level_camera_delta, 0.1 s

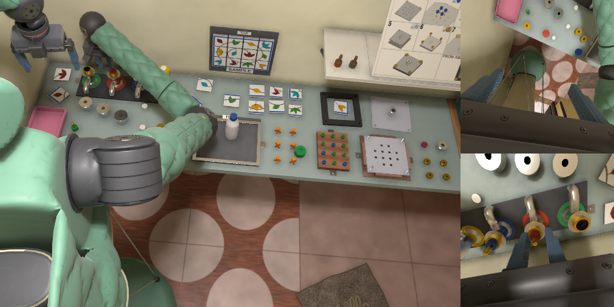R -400 1256 1050, 0 100 0, -100 0 7, 26. L -407 853 707, 0 100 0, 99 0 11, 110. Camera 2200, 5 88 48, 100 -6 0

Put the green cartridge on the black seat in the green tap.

R478507456500500500500 L500500500
